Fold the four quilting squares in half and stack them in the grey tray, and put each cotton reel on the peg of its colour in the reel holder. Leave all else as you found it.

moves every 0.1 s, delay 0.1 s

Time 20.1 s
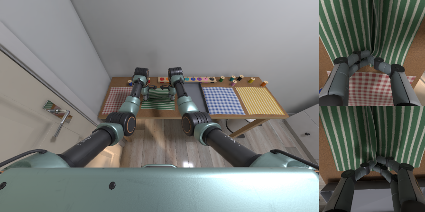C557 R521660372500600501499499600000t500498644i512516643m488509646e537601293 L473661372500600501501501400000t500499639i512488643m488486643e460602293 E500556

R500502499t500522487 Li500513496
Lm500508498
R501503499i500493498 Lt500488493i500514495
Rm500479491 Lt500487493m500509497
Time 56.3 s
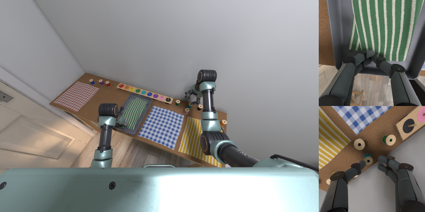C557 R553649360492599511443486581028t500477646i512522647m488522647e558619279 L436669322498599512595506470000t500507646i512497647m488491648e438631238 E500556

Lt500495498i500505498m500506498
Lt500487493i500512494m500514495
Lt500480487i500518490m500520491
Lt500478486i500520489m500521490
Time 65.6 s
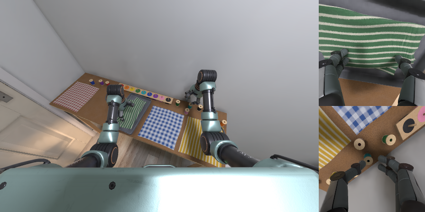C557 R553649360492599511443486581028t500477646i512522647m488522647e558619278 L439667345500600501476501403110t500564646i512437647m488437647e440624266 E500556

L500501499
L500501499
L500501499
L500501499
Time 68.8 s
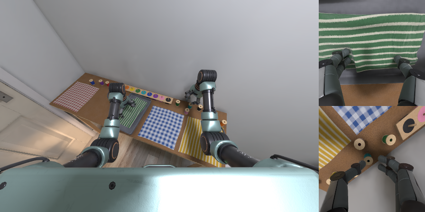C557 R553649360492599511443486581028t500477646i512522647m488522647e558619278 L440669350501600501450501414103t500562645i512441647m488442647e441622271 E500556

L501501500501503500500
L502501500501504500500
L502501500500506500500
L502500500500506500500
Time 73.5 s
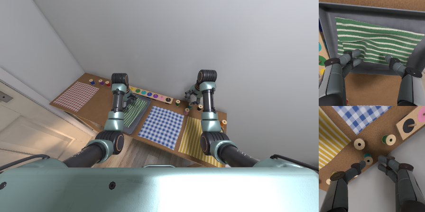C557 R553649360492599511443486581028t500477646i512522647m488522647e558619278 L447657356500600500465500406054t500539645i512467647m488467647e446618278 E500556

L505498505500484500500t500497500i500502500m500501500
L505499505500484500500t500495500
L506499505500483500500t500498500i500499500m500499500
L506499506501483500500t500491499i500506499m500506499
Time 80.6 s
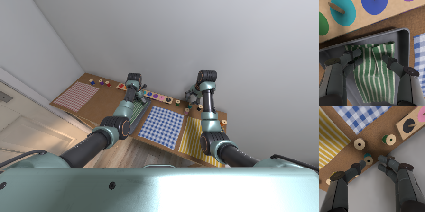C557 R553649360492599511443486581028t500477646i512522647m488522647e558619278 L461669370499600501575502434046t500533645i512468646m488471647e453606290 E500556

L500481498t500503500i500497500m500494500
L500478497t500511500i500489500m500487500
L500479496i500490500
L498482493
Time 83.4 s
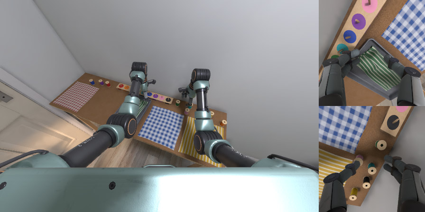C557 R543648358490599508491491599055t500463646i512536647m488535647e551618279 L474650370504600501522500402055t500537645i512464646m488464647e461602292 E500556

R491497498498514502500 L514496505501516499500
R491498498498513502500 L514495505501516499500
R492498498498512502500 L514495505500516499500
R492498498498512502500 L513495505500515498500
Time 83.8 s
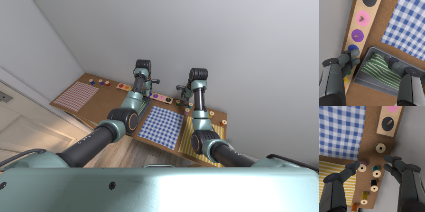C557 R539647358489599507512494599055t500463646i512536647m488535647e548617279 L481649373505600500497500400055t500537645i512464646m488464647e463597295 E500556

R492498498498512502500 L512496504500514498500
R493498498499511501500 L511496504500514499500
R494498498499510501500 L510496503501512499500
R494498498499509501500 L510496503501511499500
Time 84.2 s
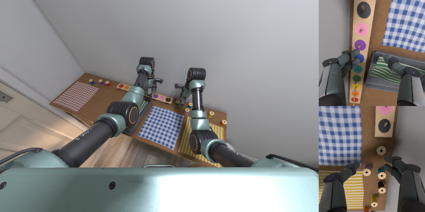C557 R536647357488599507529497596055t500463646i512536647m488535647e546617279 L486648376507600498475500403055t500537645i512464646m488464647e464591299 E500556

R494498498499508501500 L509497502500510499500
R495498499499507501500 L507497502500509499500
R496499499499506501500 L505497501500507499500
R497499499499504501500 L504497500501505500500
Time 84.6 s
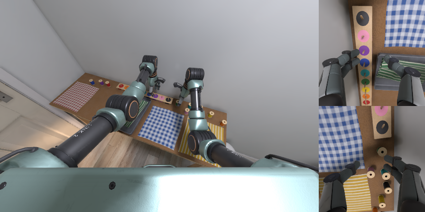C557 R534646357487599506541500591055t500463646i512536647m488535647e544617279 L490647378507600497460500408055t500537645i512464646m488464647e465585302 E500556

L502498499500503500500
R499498498500501500500
hold
hold
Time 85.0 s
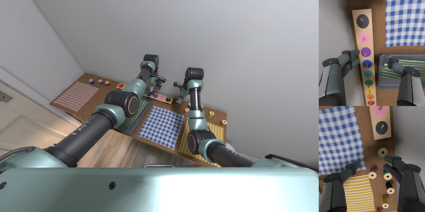C557 R533646357486599506545501589055t500463646i512536647m488535647e544616279 L492646378508600496455500411055t500537645i512464646m488464647e465581304 E500556

R500499499
hold
L499498497
hold
hold
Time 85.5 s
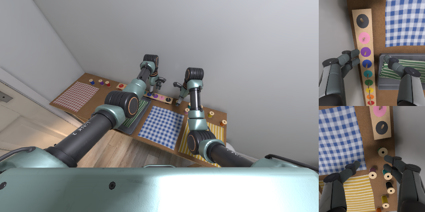C557 R533646357486599506545501589055t500463646i512536647m488535647e544616279 L491646378508600497455500410055t500537645i512464646m488464647e465582303 E500556

hold
B500501500
B501506501
B502512501
B504519501
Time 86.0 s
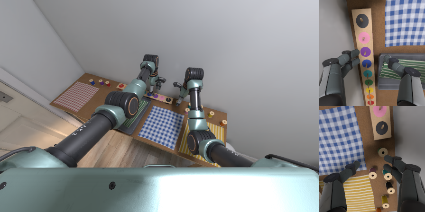C557 R533646357486599506545501589055t500463646i512536647m488535647e543616279 L491646378507600497455500410055t500537645i512464646m488464647e464582304 E500556

B505526502
R497499500 L496499498 B506532503
B507537504
B508543504
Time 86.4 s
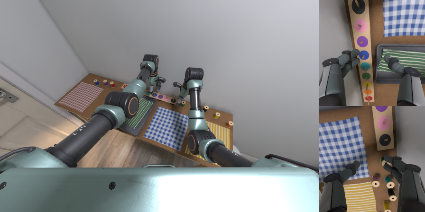C557 R533646357486599506545501589055t500463646i512536647m488535647e543616279 L491646378508600497455500410055t500537645i512464646m488464647e464582303 E500556

B509548504
B510552505
B510558506
B511561506
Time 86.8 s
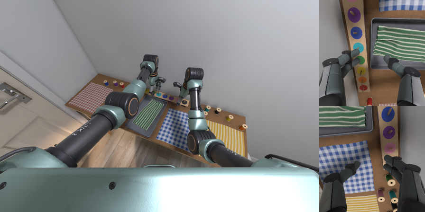C557 R533646357486599506545501589055t500463646i512536647m488535647e543616279 L491646378507600497455500410055t500537645i512464646m488464647e464583303 E500556

B512565506
B512566506
B512568507
B513571507
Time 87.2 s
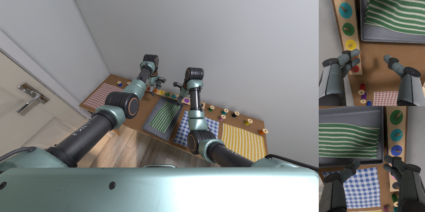C557 R533646357486599506545501589055t500463646i512536647m488535647e544616279 L491646378508600497455500410055t500537645i512464646m488464647e465583303 E500556

B514571507
B513570507
B513571507
B513571506
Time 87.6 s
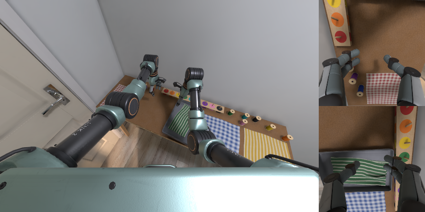C557 R533646357486599506545501589055t500463646i512536647m488535647e540616279 L491646378508600496455500410055t500537645i512464646m488464647e461583304 E500556

B512568506
B512565506
B512564506
B511559506
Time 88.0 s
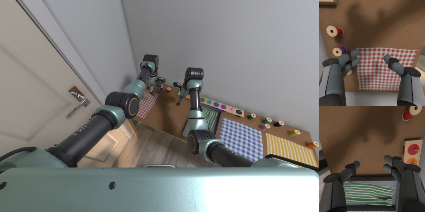C557 R533646357486599506545501589055t500463646i512536647m488535647e544616279 L491646378508600497455500410055t500537645i512464646m488464647e465583303 E500556

B510557506
B510552505
B509547504
B508543504
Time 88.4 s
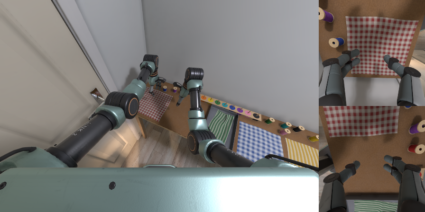C557 R533646357487599506545501589055t500463646i512536647m488535647e544616279 L492646378508600497455500410055t500537645i512464646m488464647e466583303 E500556

B507536503
B506531503
B504524503
B503518502
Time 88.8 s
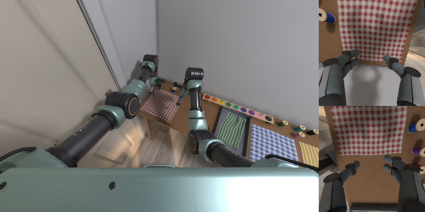C557 R533646357487599506545501589055t500463646i512536647m488535647e544616279 L492646378508600497455500410055t500537645i512464646m488464647e466583303 E500556

B502512501
hold
hold
hold
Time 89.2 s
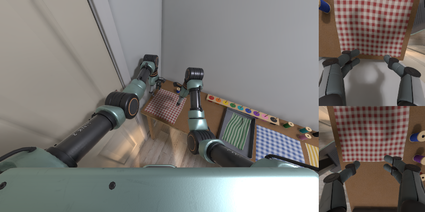C557 R533646357487599506545501589055t500463646i512536647m488535647e545616279 L492646378508600497455500410055t500537645i512464646m488464647e466583303 E500556

hold
hold
hold
R499500499 L499500498
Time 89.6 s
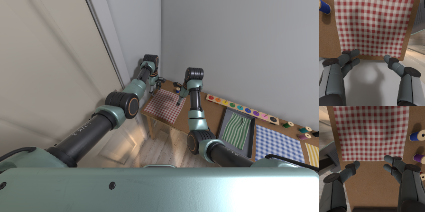C557 R533646357486599506545501589055t500463646i512536647m488535647e543616279 L491646378508600497455500410055t500537645i512464646m488464647e465583303 E500556

R500506499e501506502 L499505498e499504502
R500514499e501515502 L500513498e499513501
R500521499e501521501 L500521498e499519502
R500525499e501522500 L499525498e499518502
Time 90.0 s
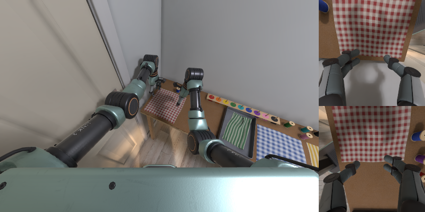C557 R533647357486599506545501589055t500463646i512536647m488535647e544616279 L491646378508600497455500410055t500537645i512464646m488464647e465583303 E500556

R500525499e501521500 L499525498e499517502
R500521499e501520501 L499522498e499517502
R500518499e500519502 L500518498e499517502
R500517499e500519502 L499516497e500519501
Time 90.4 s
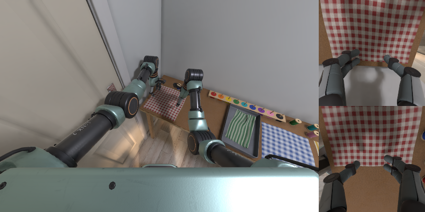C557 R533648357486599506545501589055t500463646i512536647m488535647e544617278 L491648378508600497455500410055t500537645i512464646m488464647e465582303 E500556

R499512499e500517503 L499511498e500518500
R499503499
hold
L500497497
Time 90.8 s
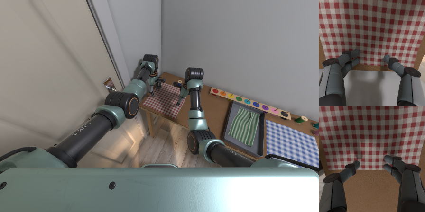C557 R533646357486599506545501589055t500463646i512536647m488535647e544616279 L491646378508600496455500410055t500537645i512464646m488464647e465582303 E500556

hold
hold
R500500499 L499500499
R500502499501500499500 L500502499502500501500
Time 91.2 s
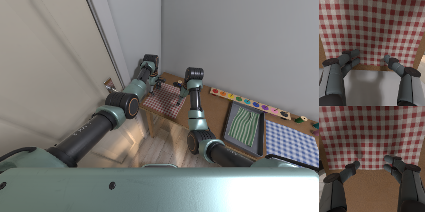C557 R533646357486599506545501589055t500463646i512536647m488535647e544616279 L492646378508600497455500410055t500537645i512464646m488464647e465583303 E500556

R499503500501499498500 L500503499504500502500
R499503500501499497500 L501503499504499502500
R499503500501500497500 L500503499503499502500
R499504499 L500503499
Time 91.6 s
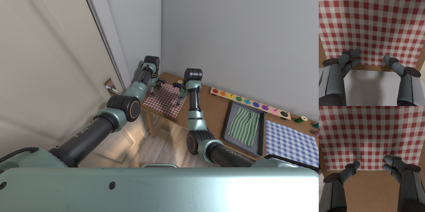C557 R533648357489599507544499590055t500463646i512536647m488535647e542616278 L492648379505600501456503410055t500537645i512464646m488464647e466585301 E500556

R499503499 L500503499
R500502499 L500502499
R500502499 L500502498
R500502499 L499502498
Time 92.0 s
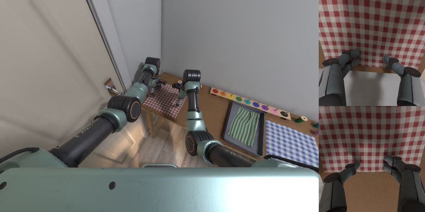C557 R533649357490599507544498590055t500463646i512536647m488535647e542617278 L492649379504600502456503410055t500537645i512464646m488464647e466585301 E500556

R499502499 L499502498
R499503499 L500502498
R499503500 L500503498
R499503500t500499500
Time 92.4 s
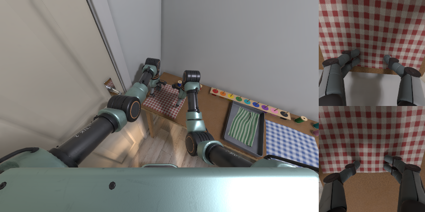C557 R533650358490599508544497590055t500464646i512536647m488536647e542617278 L492650379504600502456503410055t500537645i512464646m488464647e466585302 E500556

Lt500501501
Rm500501500 L500503499
hold
Lt500501501
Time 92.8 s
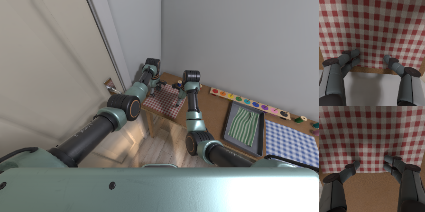C557 R533650358490599507544498590056t500463645i512536647m488535646e542617278 L492650379504600502456503410055t500537645i512464646m488464647e466584303 E500556

hold
hold
Rt500505500i500495500m500496500 Lt500495500i500505500m500505500
Rm500495500 L499504498500500500500
R499502499i500495500 Lt500495500i500505500m500505500
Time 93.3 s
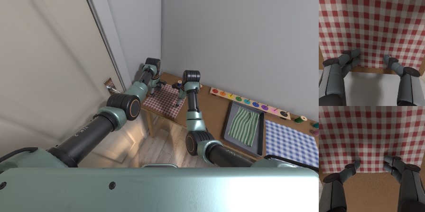C557 R533650358490599507544498590054t500464645i512534647m488535646e542617278 L492650379504600501456503410053t500536646i512466646m488466647e466584303 E500556

R499502499t500505500i500495500 Lt500495500i500505500m500505500
Ri500494500m500495500 L500503500t500495500i500505500m500505500
R499503500t500505500 Lt500499500i500505500m500505500
Rt500505500i500494500m500501500 Li500505500m500505500
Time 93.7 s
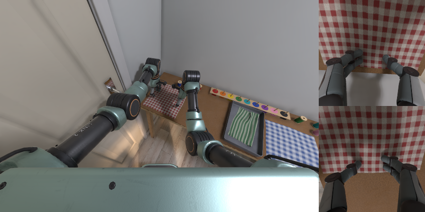C557 R533650358490599508544498590047t500467646i512528647m488534646e542617278 L492650379503600501456502410045t500534646i512472646m488471647e466583303 E500556

R500503500t500505500i500494500m500501500 Li500505500m500505500
Ri500494500 Lt500499500i500505500m500505500
R500503500501500500500t500501500i500494500 Lt500499500i500505500m500505500
R500502500i500494500 Li500505500m500505500
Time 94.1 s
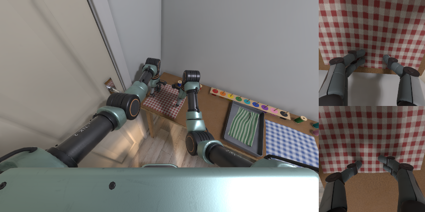C557 R533650358490599507544498590043t500467646i512521647m488534646e542617279 L492650379504600501456502410040t500535646i512477646m488477647e466583303 E500556

Ri500494500 Li500505500m500505500
Ri500494500 Li500505500m500505500
Ri500494500 Lt500499500i500505500m500505500
Ri500494500 Li500505500m500505500
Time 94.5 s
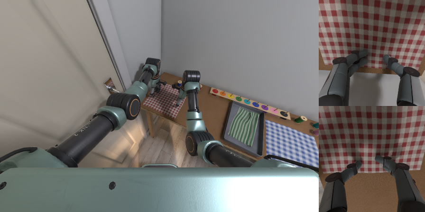C557 R533650358490599508544498590040t500467646i512515647m488534646e542617278 L492650379504600501456502410035t500535645i512483646m488483647e466583303 E500556

Ri500494500 Li500505500m500505500
Ri500494500 Li500505500m500505500
Ri500494499 Lt500499500i500505500m500506500
Ri500494499 Lt500499500i500505500m500506499
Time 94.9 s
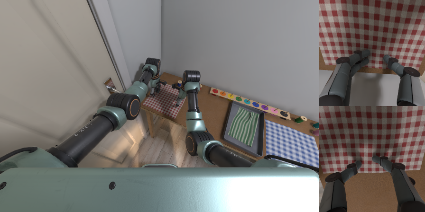C557 R533650358490599508544498590037t500467646i512508647m488534646e542617278 L492650379504600501456503410031t500536646i512489647m488486647e466583303 E500556

Ri500494500 Li500505500m500504499
Ri500495500 Lt500499500i500505500m500502499
Rt500503499i500499499m500498500 Li500505500
Rt500507499i500498498m500495500 Li500505500
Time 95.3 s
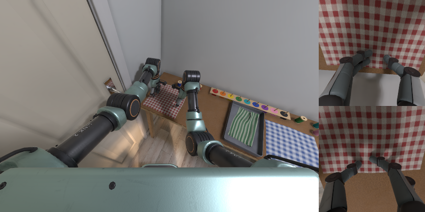C557 R533650358490599508544498590034t500467646i512502647m488534646e542617278 L492650379504600501456503410027t500536645i512494647m488489647e466584303 E500556

Rt500511498i500496497m500493499 Li500503500
Rt500510498i500497498m500493499 Lt500496500i500502499m500504499
Rt500507498i500497499m500493499 Lt500492499i500504498m500506498
R499502499t500504499i500497499m500492499 Lt500490498i500504497m500507497
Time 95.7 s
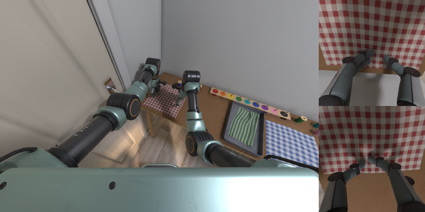C557 R533650358490599508544497590022t500476644i512499644m488532646e542617278 L492650379504600501456502410024t500536645i512498646m488490646e466583303 E500556

Rt500503500i500497500 L500503499i500504498
Lt500491499m500503499
R500500500500500500500t500502500i500498500m500493500 L500499499500500500500
Rt500502500i500498500m500493500
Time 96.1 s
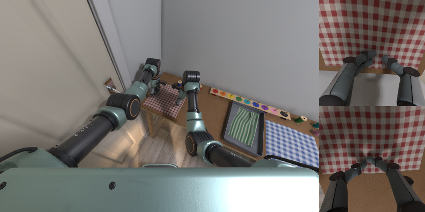C557 R533651358491599509544496590016t500480644i512496644m488529646e542617278 L492651379503600500456502410015t500531644i512502644m488496644e466583303 E500556

Rt500502500 Lt500495499i500502500m500503500
Rt500503500m500494500 Lt500496500i500503500m500503500
Rm500494499 L499499498i500503500m500503500
Rt500502500 Lt500501502i500496503m500498503
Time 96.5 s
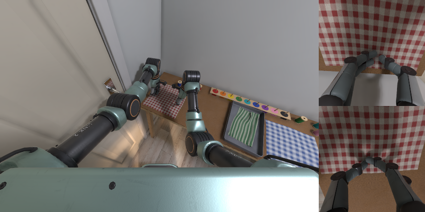C557 R533650358491599509544496590010t500482643i512494644m488525646e542617277 L492651379503600500456502410005t500524644i512504644m488499644e466583302 E500556

Rt500499502i500506503m500498501 Lt500498501m500500502
Rt500501502m500497501 Li500496502m500501502
Lt500496501
Ri500505501m500492500 Lt500493500i500497500m500499500
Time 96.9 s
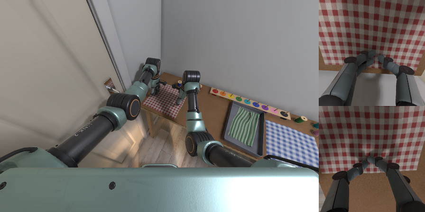C557 R533650358491599509544496590011t500483645i512499646m488524647e542617277 L492650379503600500456502410006t500522645i512500647m488498647e466584303 E500556

R500500499t500491500i500520500m500499500 L499499498t500500501i500484499m500480499
R500499499t500481500i500526500m500509500 L499498498t500511500i500470500m500470498
R500497498t500475500i500531500m500521499 L499496499t500524499i500465500m500470499
R500494498t500480500i500523501m500524499 L499494498t500523499m500474500
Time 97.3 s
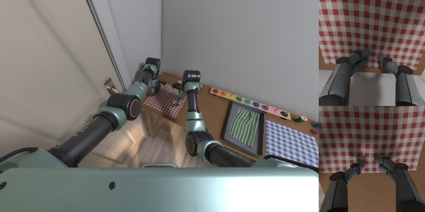C557 R533650358491599509544496590034t500472646i512518647m488526647e542617277 L492650379503600500456502410028t500526646i512482647m488479646e466584302 E500556

R500494498t500490500i500518500m500514499 L499494498501500500500t500513500i500483500
R501496498499500500500m500503500 L498496499501500501500t500503500
R502498497i500506499m500498500 L497498499502500501500
R502499497499500499500m500497500 L496498500502500502500
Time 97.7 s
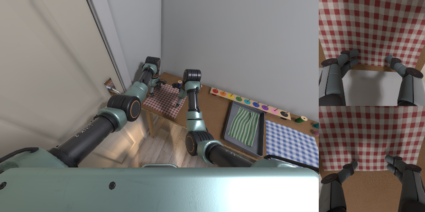C557 R533648358491599508544497590067t500458646i512539647m488543646e542617278 L491648379503600502456502410066t500543646i512460647m488459646e466585302 E500556

R501499496499500499500 L496499499501500502500
R501499495499500499500 L497498500502500501500
R500499496499500499500
hold
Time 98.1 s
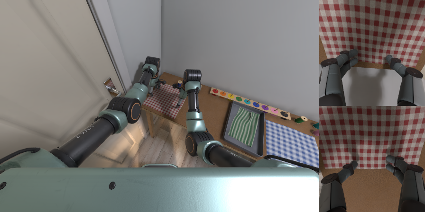C557 R534648356492599506544498590067t500457646i512541647m488541646e542617277 L490648379501600504456504410066t500542645i512459647m488459646e467587301 E500556

L499499499
hold
R500499499
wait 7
R499499500
hold
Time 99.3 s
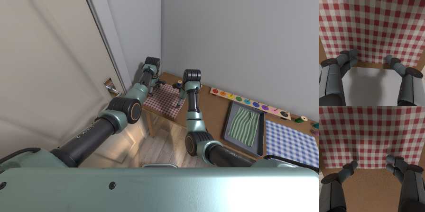C557 R534648356492600506544498590067t500457646i512541647m488541646e541617277 L490648380501600504456504410066t500542645i512459647m488459646e467587300 E500556

hold
hold
R500500499 L499500498
R500502499 L499502498
R499504499 L499503499
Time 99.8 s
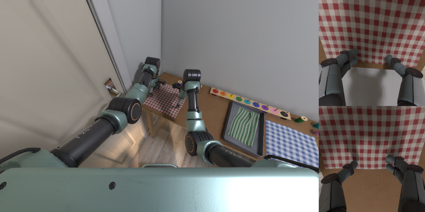C557 R534649356492600506544498590067t500457646i512541647m488541646e541617278 L489649380501600504456504410066t500542645i512459647m488459646e467587300 E500556

R499504499 L500503499
R499503499 L500503499
R500503499 L500503498
R500504500 L499504498
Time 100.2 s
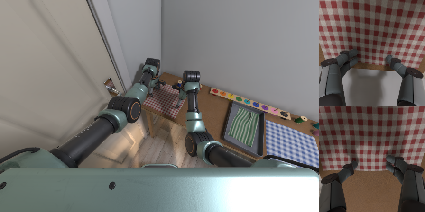C557 R534650357492600506544498590066t500458646i512541647m488541646e542617277 L490650380500600504456504410066t500542645i512459647m488459646e466586301 E500556

hold
L500504499500500500500
Rt500501500 L500504499
Rm500500501
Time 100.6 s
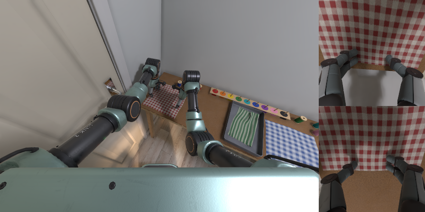C557 R534650357492600506544498590067t500457646i512541647m488541646e542617278 L489650380500600504456503410065t500542645i512459647m488459646e466585302 E500556

R499504499 L500505499
hold
L500504499t500501501
hold
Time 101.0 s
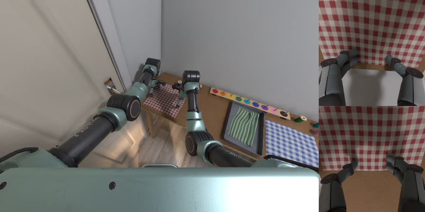C557 R534650357492600506544498590067t500457645i512541647m488541647e542617278 L489650381500600504456503410066t500542645i512459647m488459646e466584303 E500556

hold
Rm500499501
R500503499t500502500 L500505499499500500500
hold
L500504499499500500500
R500504499 L499504498
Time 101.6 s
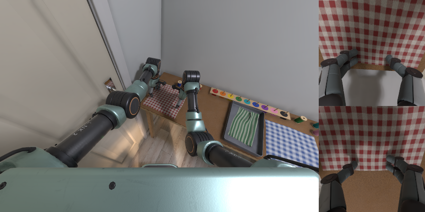C557 R534650357492600506544498590066t500457645i512541647m488541647e541617278 L490650380499600502456502410066t500542646i512460647m488459646e466582304 E500556

hold
L499505498
Rm500499500
hold
